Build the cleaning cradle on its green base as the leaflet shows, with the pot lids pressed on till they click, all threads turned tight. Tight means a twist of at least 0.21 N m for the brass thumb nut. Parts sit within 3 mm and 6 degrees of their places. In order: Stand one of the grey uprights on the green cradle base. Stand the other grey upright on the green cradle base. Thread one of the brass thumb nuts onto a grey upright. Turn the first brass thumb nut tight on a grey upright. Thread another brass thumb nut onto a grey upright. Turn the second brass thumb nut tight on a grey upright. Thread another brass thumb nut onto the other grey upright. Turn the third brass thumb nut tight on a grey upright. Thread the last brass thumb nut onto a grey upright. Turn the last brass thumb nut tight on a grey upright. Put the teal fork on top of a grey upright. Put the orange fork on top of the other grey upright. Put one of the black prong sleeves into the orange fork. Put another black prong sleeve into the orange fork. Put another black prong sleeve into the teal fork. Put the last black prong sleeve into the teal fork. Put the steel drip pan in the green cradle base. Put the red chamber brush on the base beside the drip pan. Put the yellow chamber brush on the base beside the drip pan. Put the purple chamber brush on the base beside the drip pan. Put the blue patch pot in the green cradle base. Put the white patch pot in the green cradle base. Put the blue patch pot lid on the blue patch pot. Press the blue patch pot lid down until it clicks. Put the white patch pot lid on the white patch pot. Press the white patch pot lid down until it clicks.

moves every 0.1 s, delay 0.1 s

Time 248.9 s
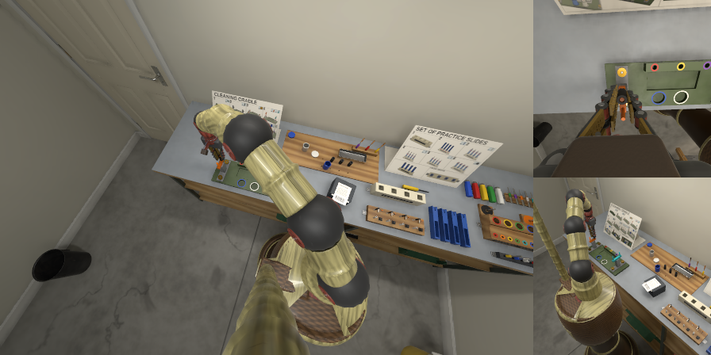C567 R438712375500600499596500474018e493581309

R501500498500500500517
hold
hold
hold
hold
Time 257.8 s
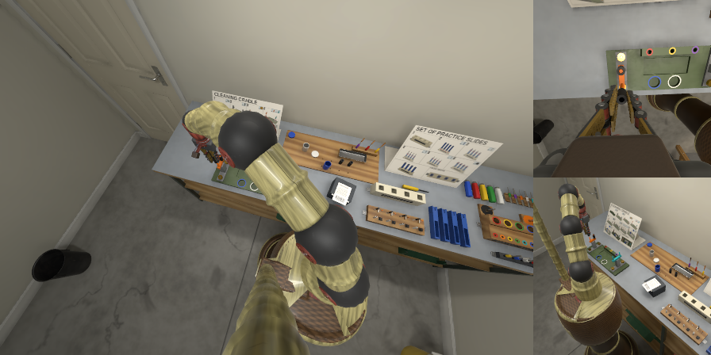C567 R436699364500600501596500473017e494569299

hold
hold
hold
hold
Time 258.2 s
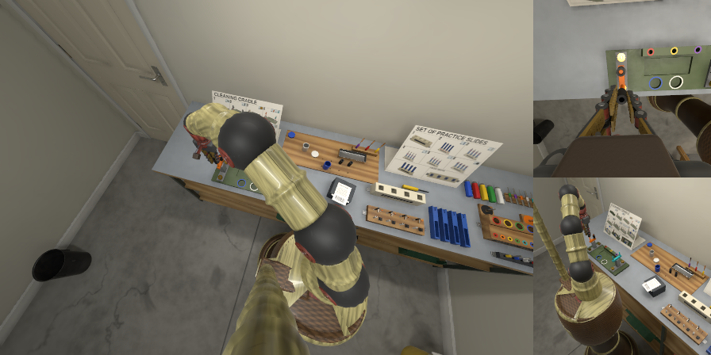C567 R435700365500600501596501473017e494570300

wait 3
R501498498
hold
hold
R502502499
R502506499499500500500
R502510499
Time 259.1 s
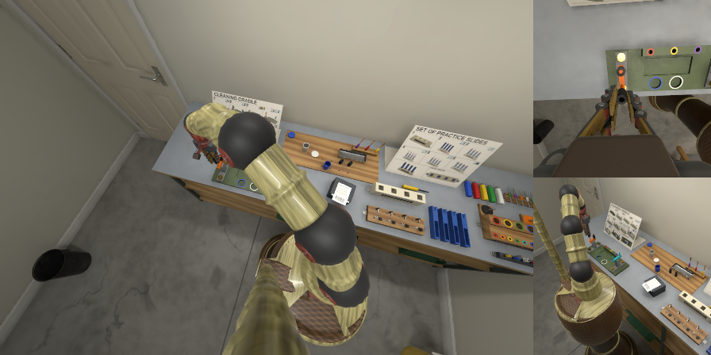C567 R436701365500600501596501473017e493571300

R501511499
R501514499
R501516498
R501516498
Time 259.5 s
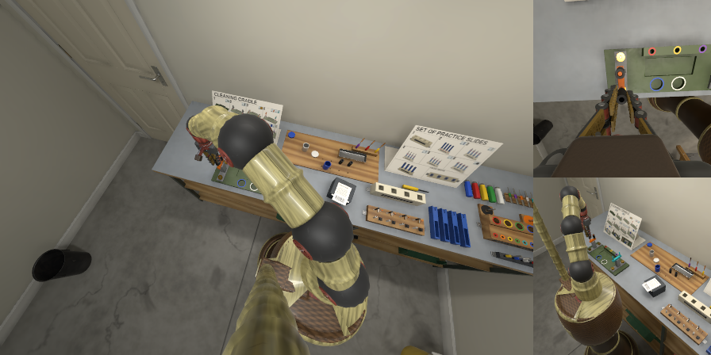C567 R436706365500600500596500473017e492573302

R501514498
R501507499
hold
hold
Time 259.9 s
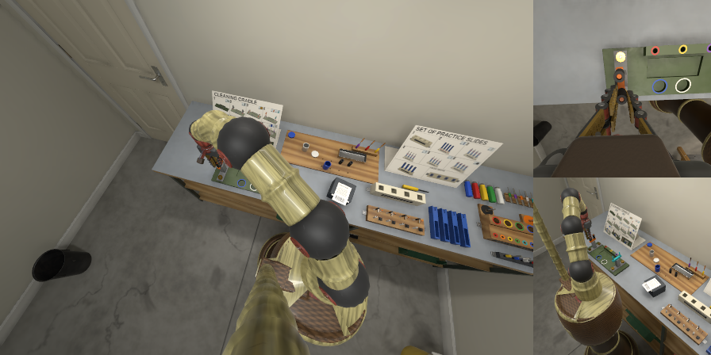C567 R436712365500600500596500473018e491577303

R501500499500500500517
hold
hold
hold
hold
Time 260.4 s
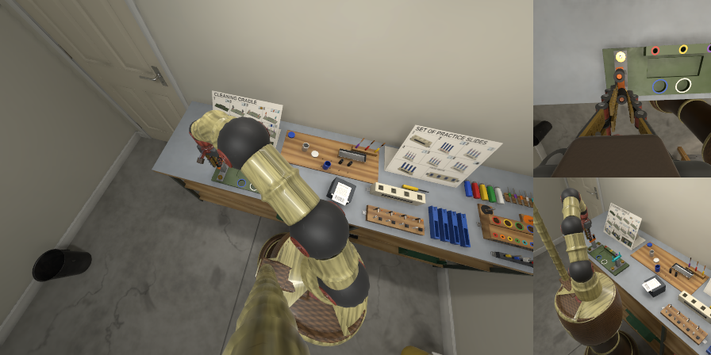C567 R435712365500600500596500473017e491577304

hold
R501497498
hold
R502489498
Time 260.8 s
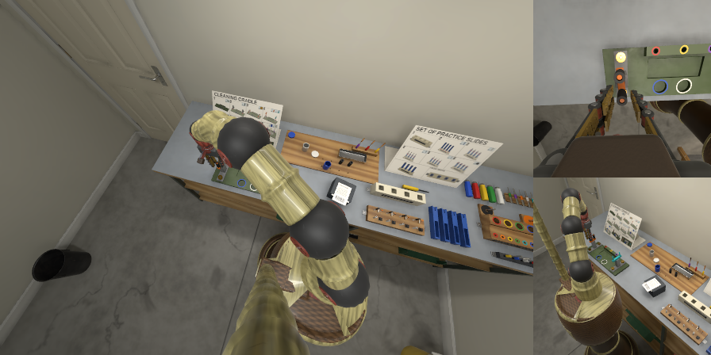C567 R436712365500600500596500473035e491577303

R504474499
R513463501
R527463502
R543472503
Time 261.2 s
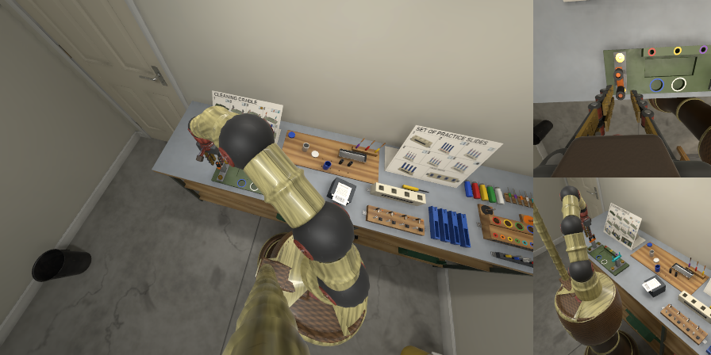C567 R438704365499600500596501473035e495571301

R555481504500500500503
R563491505
R565498506
R565502506
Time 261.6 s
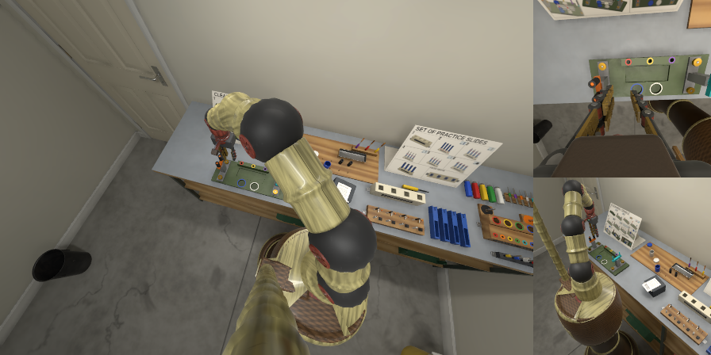C567 R458697367499600501596501473035e506561300

R565504505
R565504505
R566504505
R565503505
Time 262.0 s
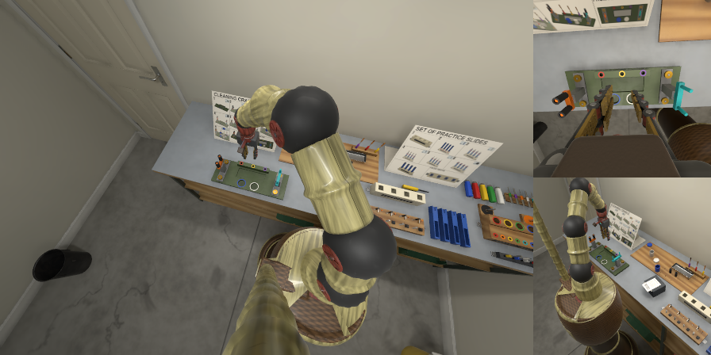C567 R484699370499600500596501473038e519557301

R565503505
R565504506
R565504506
R565504506
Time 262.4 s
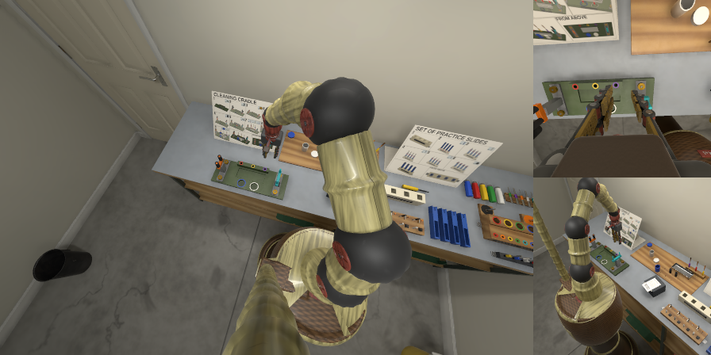C567 R510701372499600500596501473038e532555303

R565503506
R566504505
R565504505
R565504506
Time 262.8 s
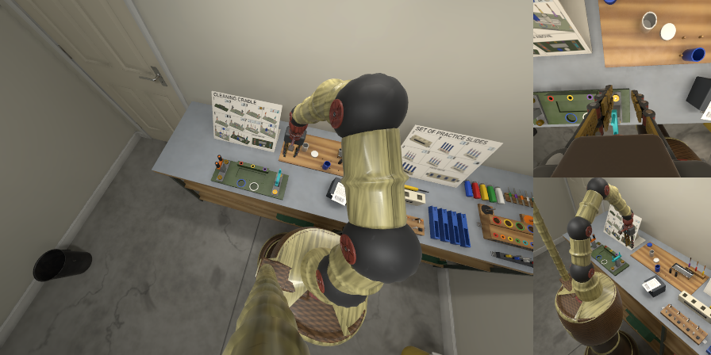C567 R537703375499600500596501473038e544555305

R565504506
R565504506
R565504506
R565504506
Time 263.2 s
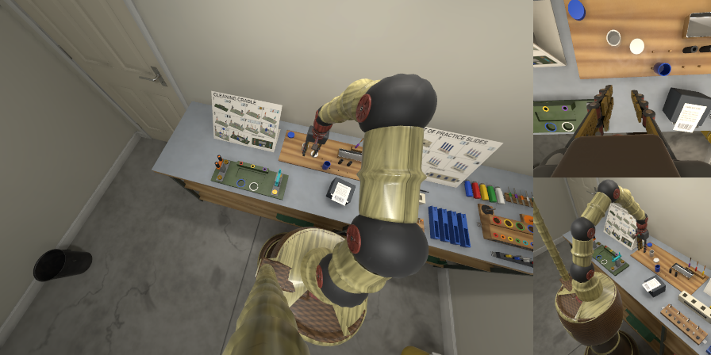C567 R563705378499600500596501473038e557558308

R566504507
R565505506
R565507507
R562513506
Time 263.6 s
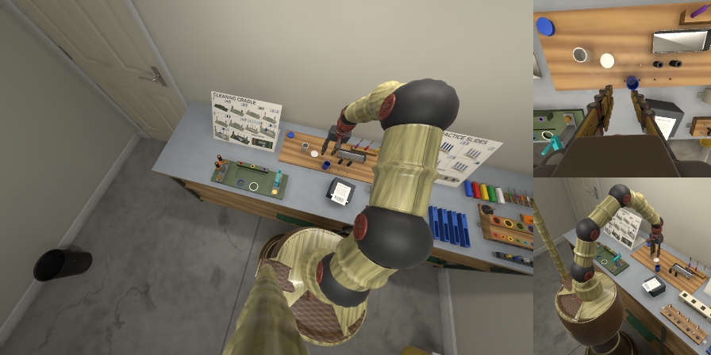C567 R589708381499600500596501473038e571562310

R559521505
R549528504
R534533503
R518532501
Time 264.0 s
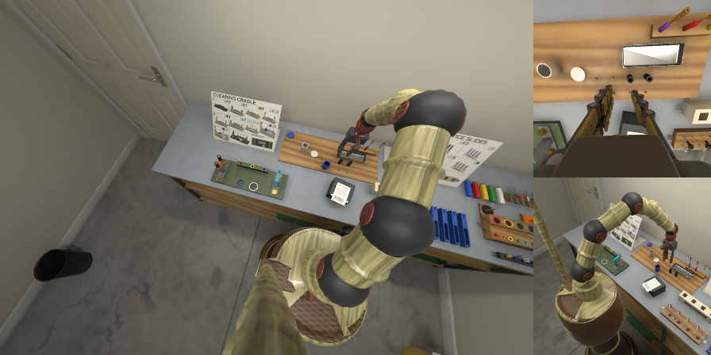C567 R612716383499600500596501473038e584572315

R506525500
R500515499
hold
hold
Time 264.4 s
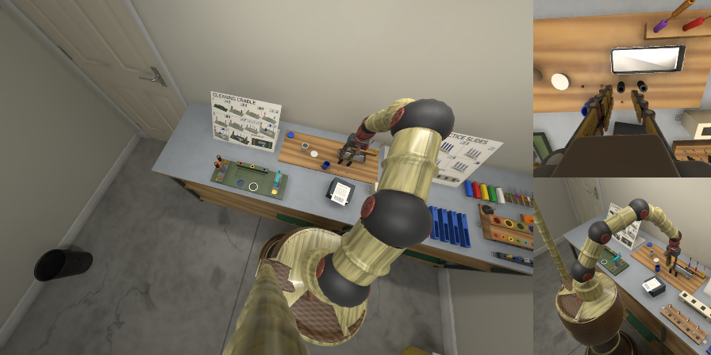C567 R617727383499600500596501473038e588580318

hold
hold
R500499500
R500501500
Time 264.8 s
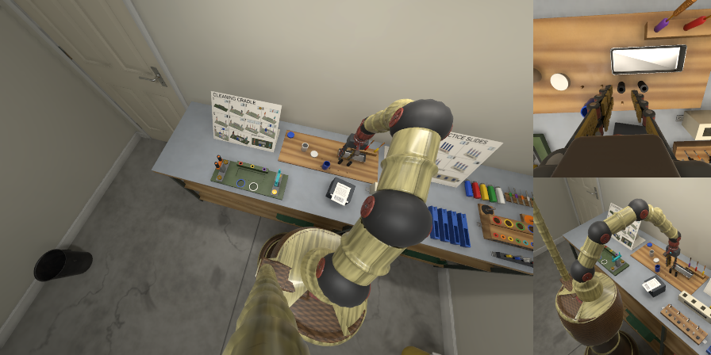C567 R617727383500600500596500473038e588580318

R500511499
R499522499500500500472
R499528498
R500526499
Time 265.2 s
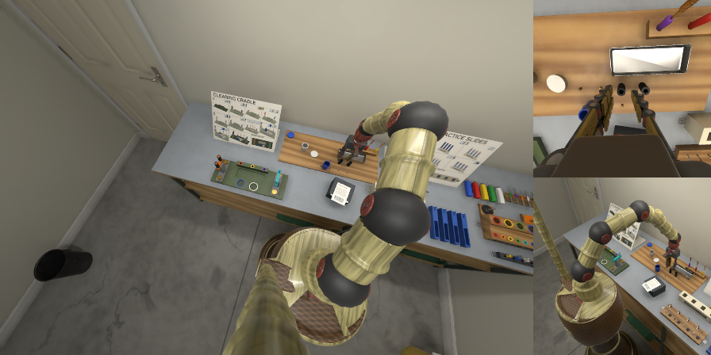C567 R617734384500600500596500473038e589586321

R500516499
R500506498
hold
hold
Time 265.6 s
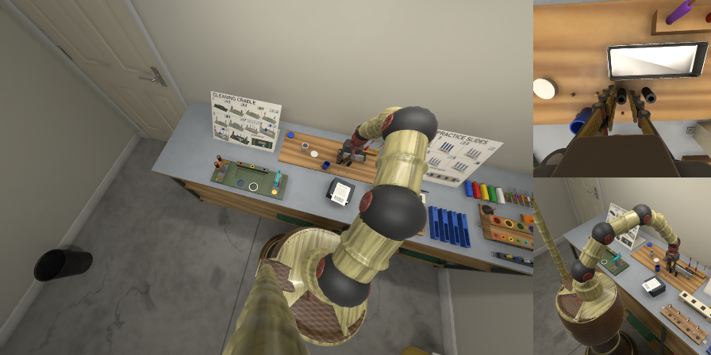C567 R617740383500600500596500473022e589590322

hold
hold
hold
hold
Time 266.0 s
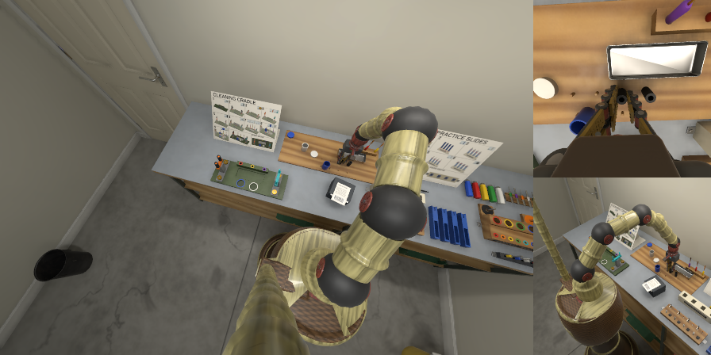C567 R617740383500600500596500473018e589590322

R499498499
R498498499
hold
hold
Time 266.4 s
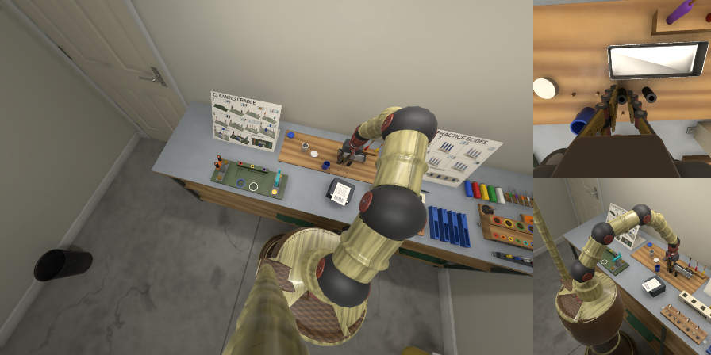C567 R616740384500600500596500473018e589589322

hold
R500482499
R497464498
R487450495
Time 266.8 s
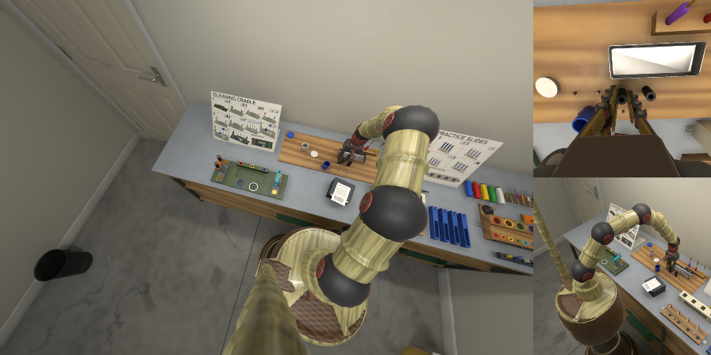C567 R616736383500600500596500473018e588588321

R474451490
R461455488
R451462486
R445470484
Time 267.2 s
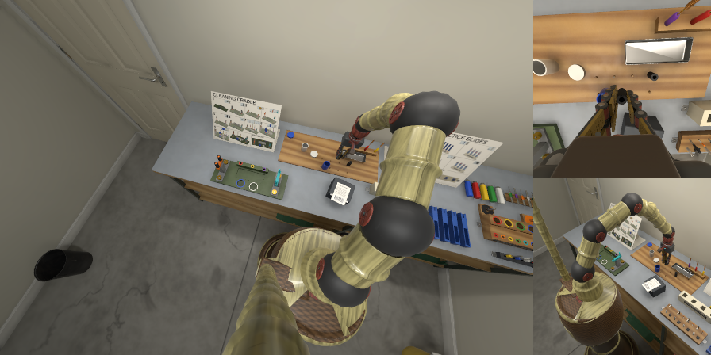C567 R602716379500600501596500473018e578568313

R442474483
R441477482
R441479481
R441480481
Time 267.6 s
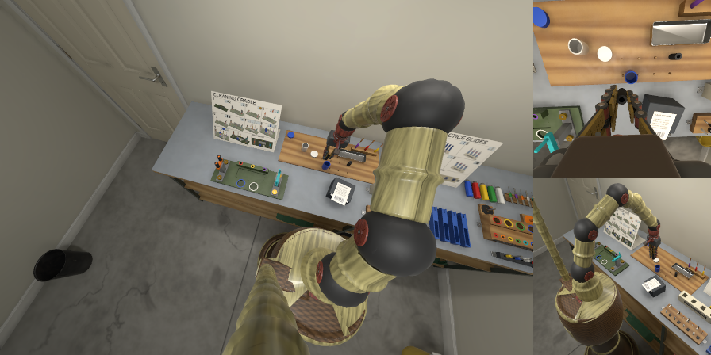C567 R582708374501600501596499473018e568560307

R441480481
R440480482
R440480481
R440480481
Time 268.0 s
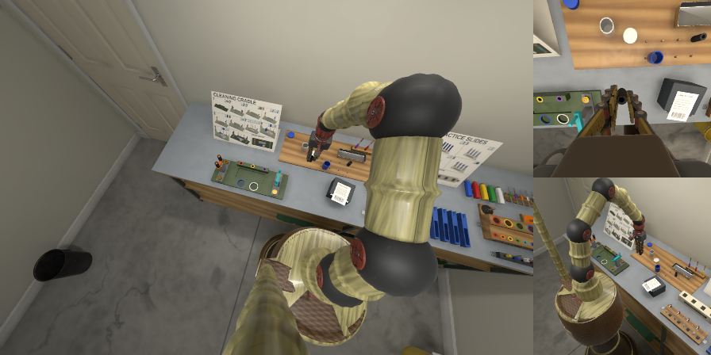C567 R555699366501600501596500473018e552550297

R441480481
R441481481
R442484482
R450495484
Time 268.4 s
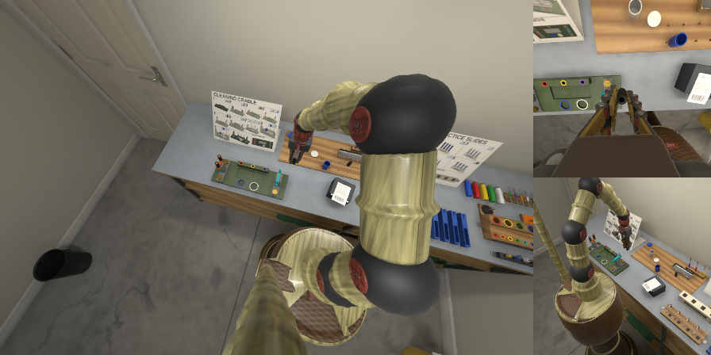C567 R531692359501600501596500473018e542544290

R461506488
R477516492
R490519496
R498517498
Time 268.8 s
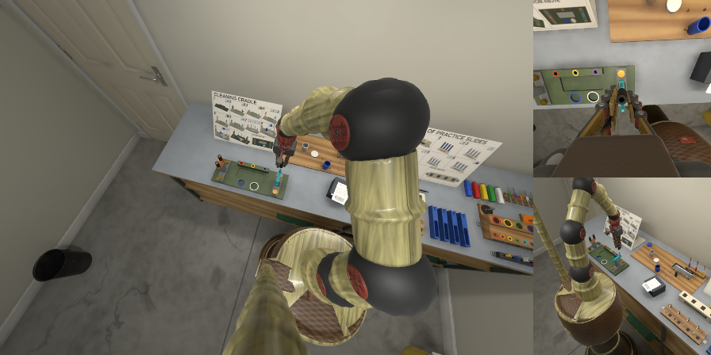C567 R520696356500600500596500473018e538546290

R500511499
R500505498
hold
hold
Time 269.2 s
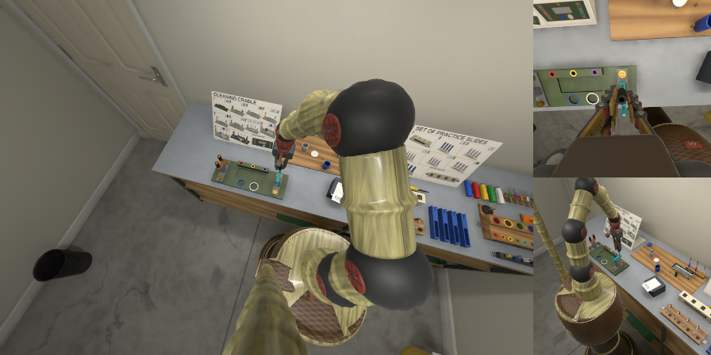C567 R520701355499600500596501473018e536548293

R501498499
hold
hold
hold
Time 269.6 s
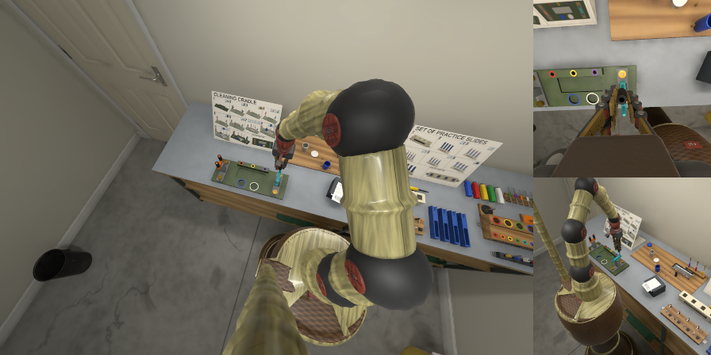C567 R520701356500600500596501473018e536548293

R502498499
hold
hold
hold
R501503498
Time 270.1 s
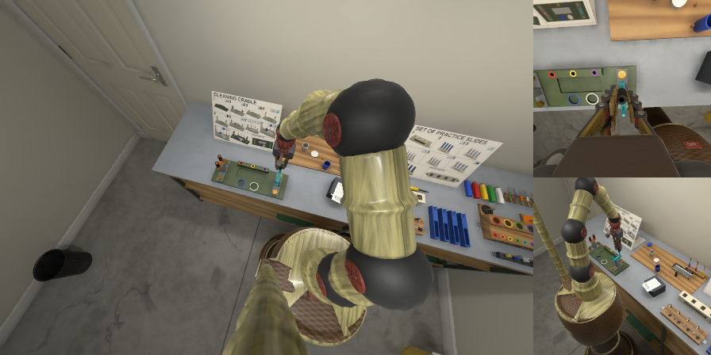C567 R520701356500600500596501473018e536548293

R501507498
R501510498
R501510498
R501514498
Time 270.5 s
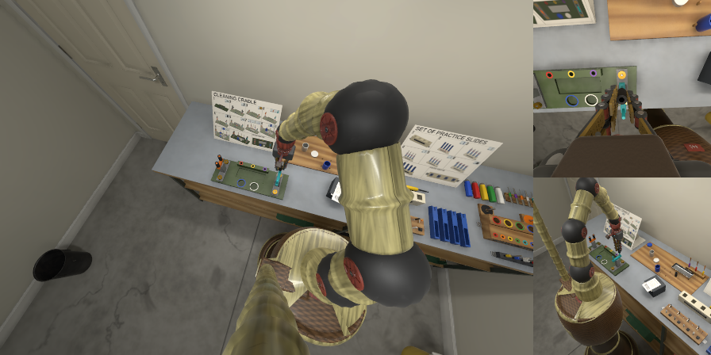C567 R520704356500600500596500473018e536550295

R501517498
R501517499
R501513499
R500507499
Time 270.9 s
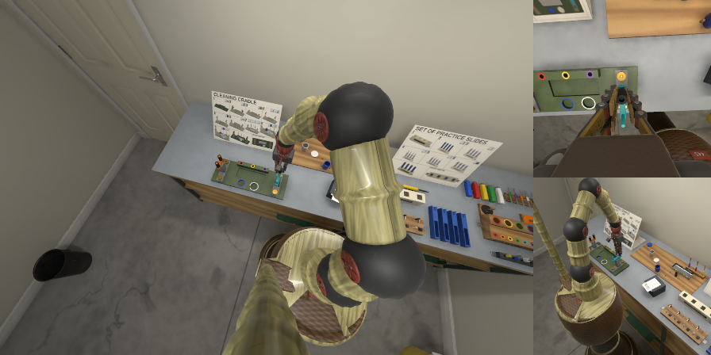C567 R520711356500600500596500473018e535554299

hold
hold
R501500498500500500517
hold
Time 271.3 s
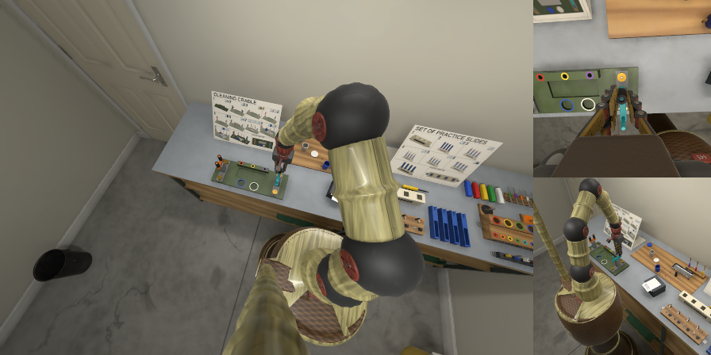C567 R520712356500600500596501473018e534555300

hold
hold
hold
hold
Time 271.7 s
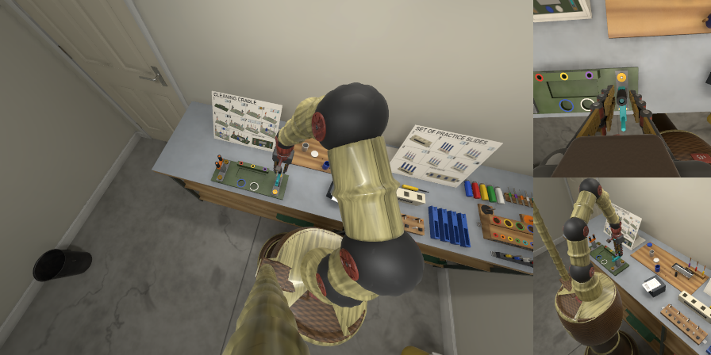C567 R520713356500600500596500473035e535555300

R501489498
R503475499
R511465502
R524466504
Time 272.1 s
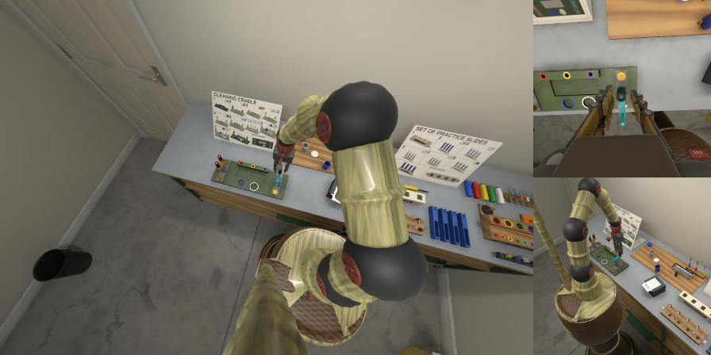C567 R522705356500600500596500473035e537551296

R540474507
R553484511
R560494514
R563501514
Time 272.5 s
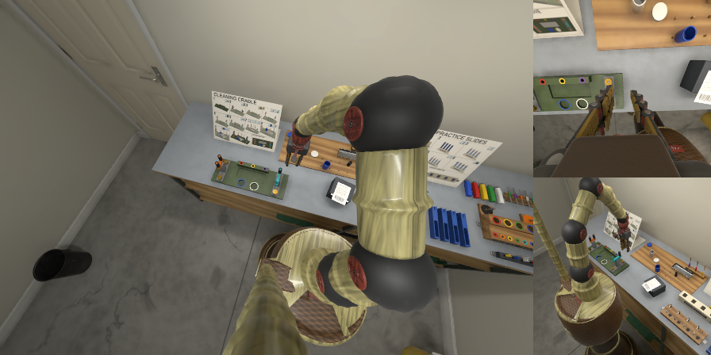C567 R541698361499600500596501473035e547548295

R563505513
R562506512
R562507512
R562508512
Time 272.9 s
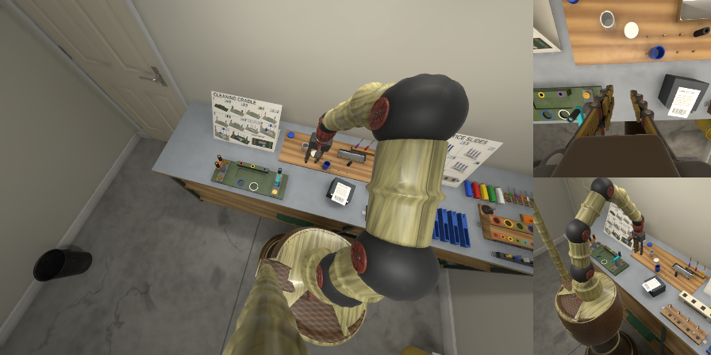C567 R563700365499600500596501473035e556550298

R563508512
R563508513
R563507514
R562508513
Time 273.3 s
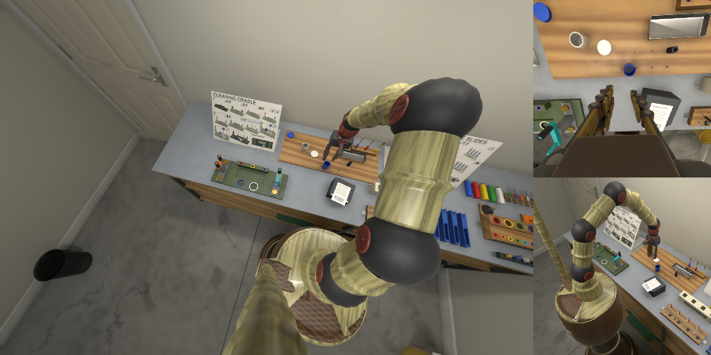C567 R588704371499600500596501473035e568555303

R562509513
R561512513
R559517512
R556525511
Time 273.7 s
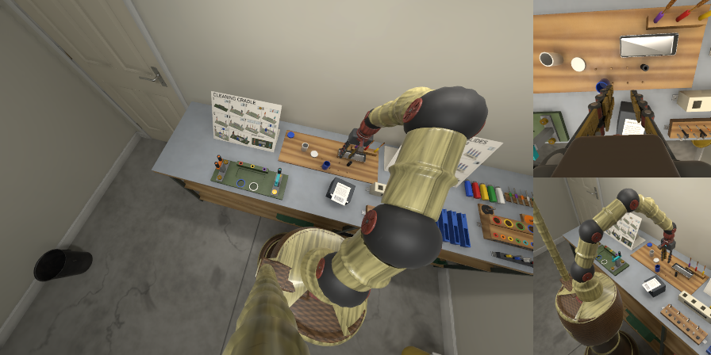C567 R613708376499600500596501473035e581564308

R546532509
R531536506
R515533503
R505525500
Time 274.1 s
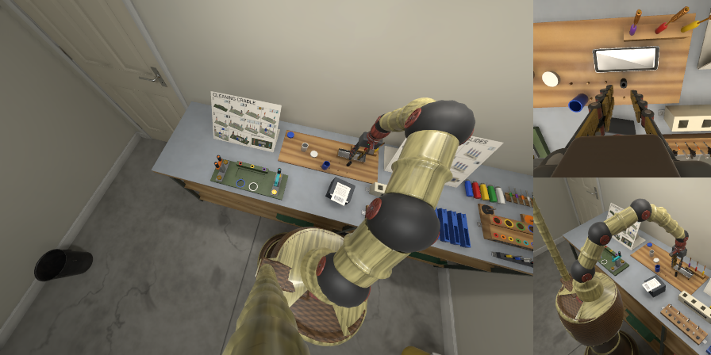C567 R629722379499600499596501473035e592577314

R499514500
R498506499
R499500500501500499500
hold
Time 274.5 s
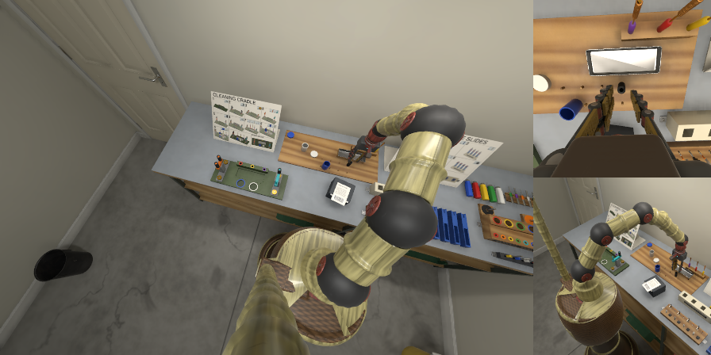C567 R630727380500600500596500473035e595582316

hold
R499511499
R499523499500500500475
R498530498
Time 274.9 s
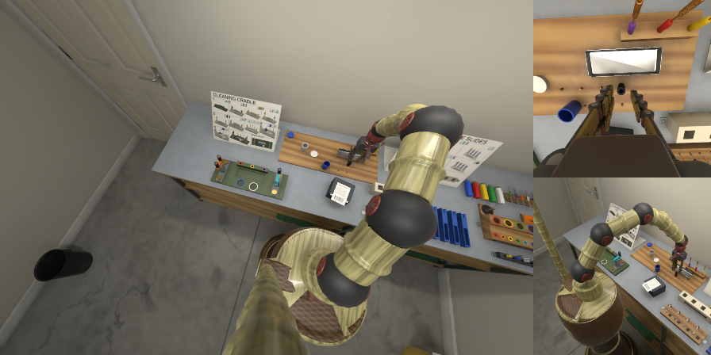C567 R630732380500600500596500473035e595585318

R500525500
R499516499
R499506498
hold
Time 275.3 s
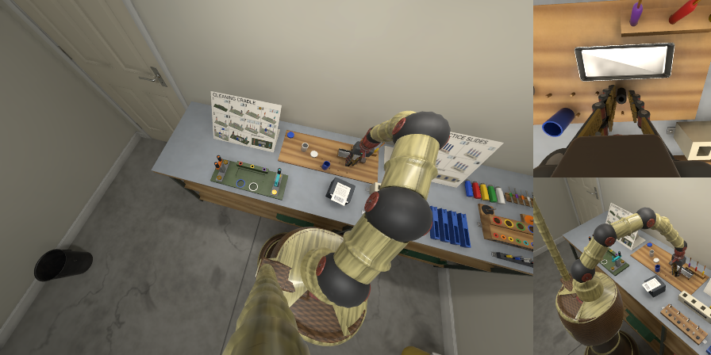C567 R630740379500600500596500473021e596591319

hold
hold
hold
hold
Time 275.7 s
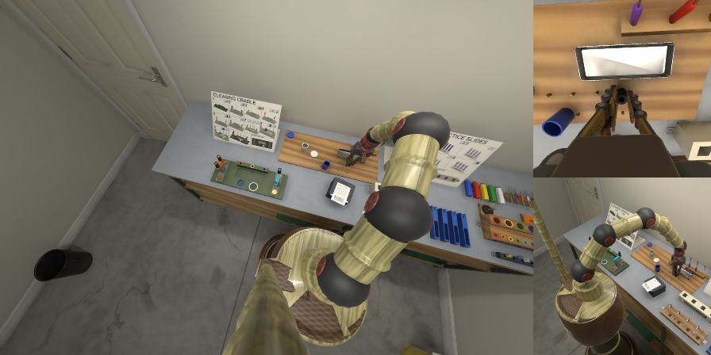C567 R630740380500600500596500473017e596591320

hold
R499498499
R498498499
hold
hold
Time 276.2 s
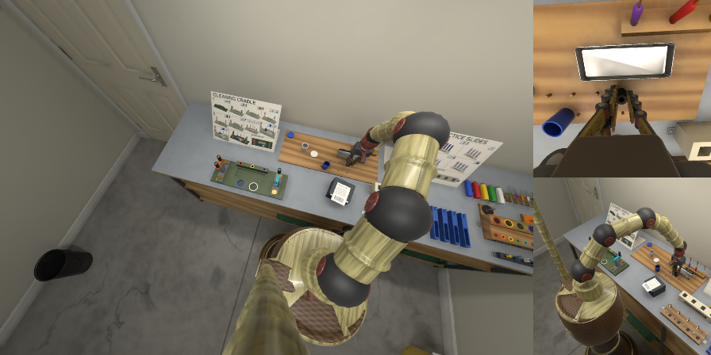C567 R629740380500600500596500473017e596591320

hold
R499480499
R496462498
R485449494
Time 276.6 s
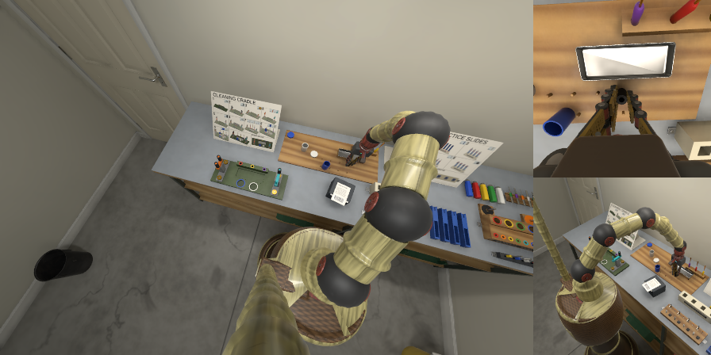C567 R629738379500600500596500473017e595589319

R471451488
R458457484
R448465481
R442473479
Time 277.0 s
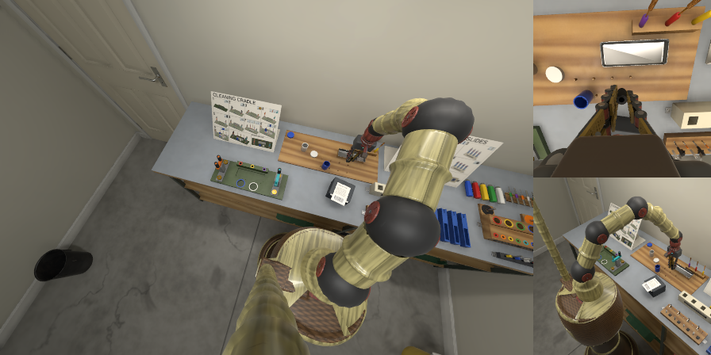C567 R619719376501600501596500473017e587572312

R440477478
R439481477
R439482477
R438482476
